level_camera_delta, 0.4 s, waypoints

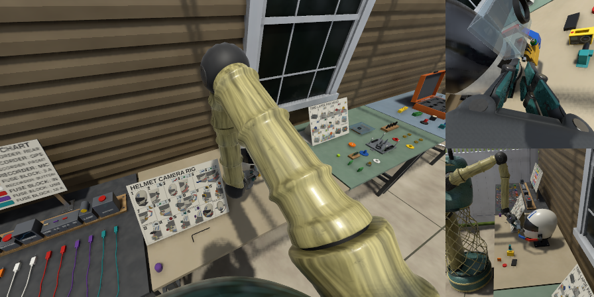R 157 710 633, 46 46 76, 32 71 -62, 14. Base. Head -15 40. Camera 1684, 0 64 77, 100 0 0

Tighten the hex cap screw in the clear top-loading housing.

R502501499451501478486 B500500500
